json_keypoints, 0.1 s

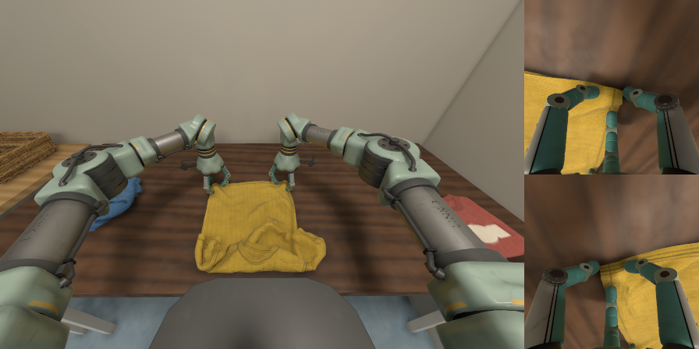R 627 -90 816, -1 0 -100, -74 67 1, 43, tips 0 -29 146, 26 15 146, -26 14 146. L 612 186 816, 0 0 -100, 67 74 0, 41, tips 0 28 147, 25 -14 146, -25 -14 146. Base. Head 0 40. Camera 111 0 1298, 76 0 -65, 0 -100 0
{"right": {"points": [627.4, -90.6, 935.7, 649.8, -111.5, 815.5, 603.4, -69.2, 815.9], "thumb": [0.0, -28.8, 146.3], "index": [26.2, 14.5, 146.3], "middle": [-25.7, 14.5, 145.8]}, "left": {"points": [611.6, 186.6, 936.2, 632.3, 208.6, 816.1, 591.3, 163.5, 816.2], "thumb": [0.0, 27.5, 146.5], "index": [25.3, -14.2, 146.4], "middle": [-25.1, -14.2, 146.4]}, "base": [0.0, 0.0, 0.000], "head": [0.000, 0.699]}

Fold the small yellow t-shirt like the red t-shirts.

{"right": {"points": [626.9, -87.8, 933.3, 646.9, -106.7, 813.2, 605.5, -69.1, 813.4], "thumb": [0.0, -24.8, 146.3], "index": [23.1, 13.1, 146.3], "middle": [-22.9, 13.2, 146.4]}, "left": {"points": [611.0, 183.8, 933.7, 628.8, 203.0, 813.6, 593.5, 164.0, 813.7], "thumb": [0.0, 22.5, 146.5], "index": [22.1, -13.0, 146.5], "middle": [-21.1, -12.3, 146.4]}, "base": [0.2, 0.0, 0.001]}
